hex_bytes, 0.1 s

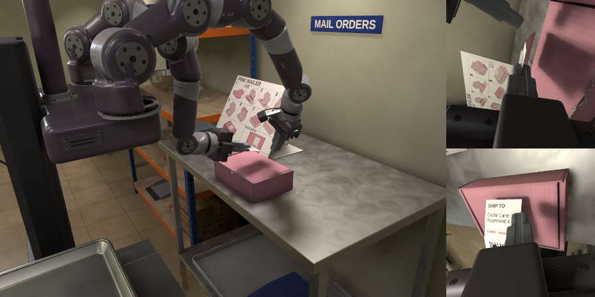R 152 414 1030, -21 91 35, 47 41 -78, 0. L 52 411 1034, 81 31 50, -26 95 -16, 0. Base. Camera 560, -2 37 93, 100 4 0

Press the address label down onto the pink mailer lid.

7F67AE86A800800800FFF7FE851814800800800F82800800800
